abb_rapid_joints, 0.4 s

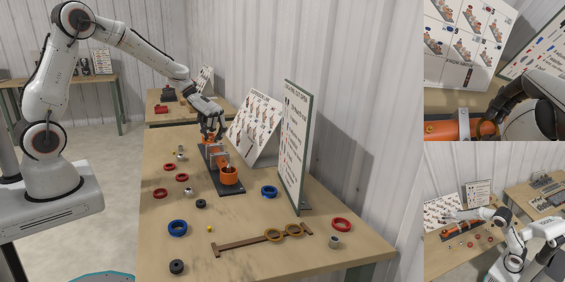R joints -12 21 103 -62 59 80, 663 12 136, -1 -1 -100, 58 -82 0, 27, tips 21 43 176, 34 89 178, 9 94 179, -14 61 81, -31 59 73. Torso joints 529. Base. Camera 115 -902 549, 48 79 -38, 85 -53 -3
MoveAbsJ [-12.2,20.8,103.5,-62.5,59.3,79.7], vmax, fine, tool0;
g_MoveTo 26.9;
Set_thumb [21.0,43.1,176.4];
Set_index [33.7,89.0,177.6];
Set_middle [8.6,93.6,178.8];
Set_ring [-14.2,61.0,80.5];
Set_little [-30.7,59.4,72.6];
Set_torso [529.4];
Set_base [0.0,0.0,0.0];

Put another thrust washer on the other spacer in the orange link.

MoveAbsJ [-19.5,28.6,91.6,-60.2,59.9,73.9], vmax, fine, tool0;
g_MoveTo 11.9;
Set_thumb [22.9,56.9,172.8];
Set_index [33.1,85.1,176.6];
Set_middle [8.2,84.2,175.1];
Set_ring [-14.6,60.5,80.7];
Set_little [-30.1,59.4,72.5];
Set_base [-0.1,0.2,0.0];
